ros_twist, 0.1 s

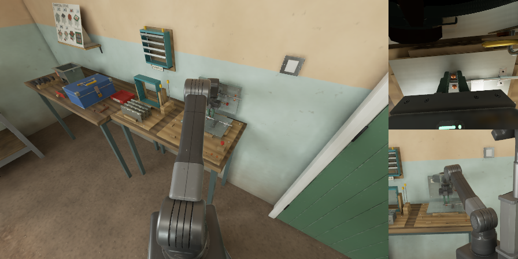R 765 -238 35, 0 0 -100, -63 -78 0, 20. Base. Camera -84 -12 698, 73 -10 -68, -13 -99 0

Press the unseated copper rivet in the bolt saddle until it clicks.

twist: {linear: {x: 0.000, y: 0.000, z: 0.041}, angular: {x: 0.00, y: 0.00, z: 0.00}}
gripper: {position: 0.025}
cmd_vel: {linear: {x: 0.000, y: 0.000}, angular: {z: 0.00}}
